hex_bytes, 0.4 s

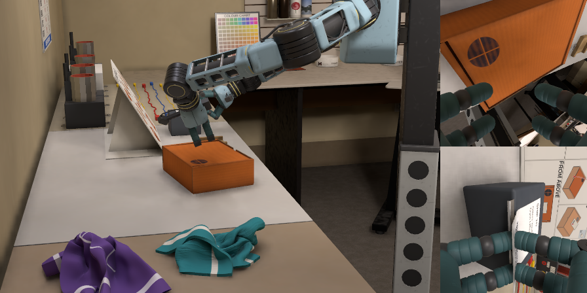R -84 499 2362, -86 50 -14, -49 -87 -8, 0, tips 19 -4 107, 19 6 107, -19 6 108, -19 -4 107. L -50 426 1704, 25 77 58, -24 -54 81, 36, tips 19 26 110, 19 -26 111, -19 -26 111, -19 26 111. Base. Camera 575, 0 26 97, 100 2 0

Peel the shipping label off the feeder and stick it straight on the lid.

8079E87637FA8087FEFFD8008008008008008008008008008008008007F28047FF800800800AC58008008008008008008008008008008008007FF8007FD
